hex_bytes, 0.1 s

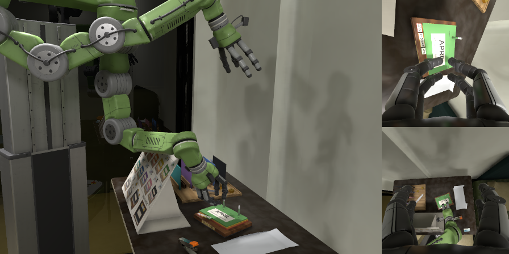R 165 15 1058, 51 83 21, 31 5 -95, 126, tips 18 -74 147, 18 74 147, -18 74 147, -18 -74 147. L 103 462 1063, 46 82 33, 67 -57 48, 9, tips 18 12 146, 18 -12 146, -18 -13 146, -18 12 146. Base. Camera 578, 0 20 98, 100 -2 0

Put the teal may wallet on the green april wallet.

8008008008008008000008008008008008008008008008008008008008C38F27FC8E17D286DEBB800800800800800800800800800800800800800800800
